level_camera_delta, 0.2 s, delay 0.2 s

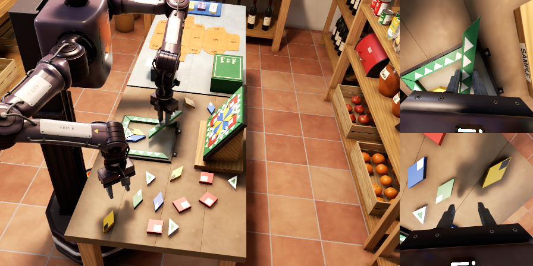R -202 1018 800, 0 100 1, -82 1 -57, 50. L -74 1010 1174, 0 100 0, 81 0 -58, 26. Base. Camera 1073, 5 67 74, 100 -7 0

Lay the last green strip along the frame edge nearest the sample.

R480509407500542500500 L527510441500443500492 B500500500
